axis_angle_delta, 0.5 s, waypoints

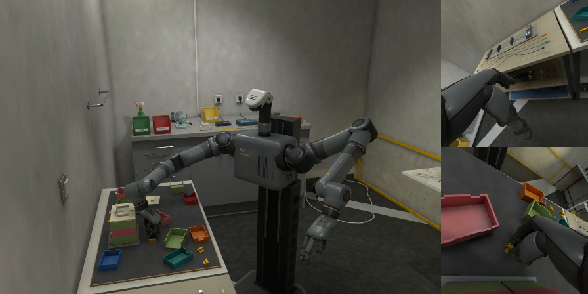R 583 -252 848, 13 -20 -97, -52 82 -24, 3, tips 16 39 123, 25 59 124, 6 57 124, -13 40 61. L 421 467 975, 0 0 -100, -100 9 0, 96, tips 17 13 122, 29 -106 123, 6 -107 125, -13 -40 67. Base. Camera 1412 898 1681, -72 -63 -29, -65 76 -1

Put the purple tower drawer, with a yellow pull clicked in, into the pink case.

right position: 0.0 0.0 5.0; rotation: -0.27 0.38 -0.88 1.0; gripper: 0.0; thumb: 0.4 3.0 -1.5; index: -0.1 -1.5 -0.6; middle: 0.0 -1.5 -0.8; ring: 0.0 0.1 -0.4
left position: 0.1 0.0 -0.1; thumb: 0.0 0.0 0.0; ring: 0.0 0.0 0.0
base: 0.0 0.0 0.0
